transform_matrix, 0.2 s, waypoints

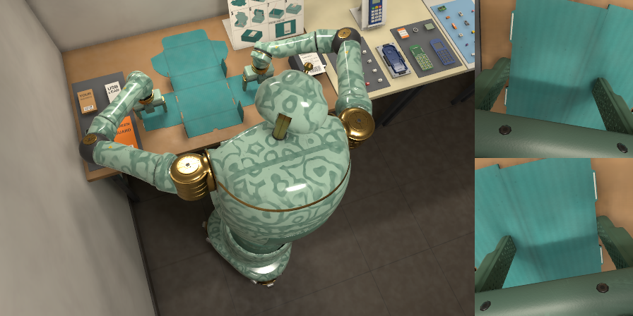R 500 -127 814, 0 3 -100, -1 -100 -3, 89. L 500 308 814, 0 -4 -100, 0 -100 4, 90. Base. Camera -213 252 2046, 32 -15 -93, -32 -95 4
right matrix: 1.000 -0.011 0.000 0.500 -0.011 -0.999 0.034 -0.127 -0.001 -0.034 -0.999 0.814; gripper: 0.089
left matrix: 1.000 -0.001 0.000 0.500 -0.001 -0.999 -0.035 0.308 0.000 0.035 -0.999 0.814; gripper: 0.090
base: 0.000 0.000 0.000

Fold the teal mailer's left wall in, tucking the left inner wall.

right matrix: 1.000 -0.011 0.001 0.500 -0.011 -0.999 -0.054 -0.121 0.002 0.054 -0.999 0.818; gripper: 0.088
left matrix: 1.000 -0.001 0.001 0.500 -0.001 -0.999 0.049 0.302 0.001 -0.049 -0.999 0.818; gripper: 0.089
